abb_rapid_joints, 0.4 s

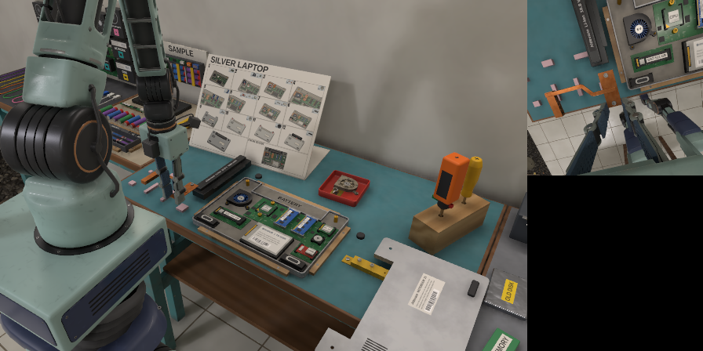R joints -13 33 7 135 -17 13 42, 342 112 88, 0 0 -100, -11 -99 0, 29. Torso joints 445. Base. Camera -277 -503 709, 72 41 -56, 49 -87 -2
MoveAbsJ [-13.1,33.3,7.0,134.9,-17.0,12.5,41.9], vmax, fine, tool0;
g_MoveTo 28.8;
Set_torso [444.7];
Set_base [0.0,0.0,0.0];

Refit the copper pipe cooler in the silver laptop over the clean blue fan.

MoveAbsJ [2.5,34.1,10.0,131.4,-19.7,15.9,31.1], vmax, fine, tool0;
g_MoveTo 1.9;
Set_base [0.0,-0.1,0.0];
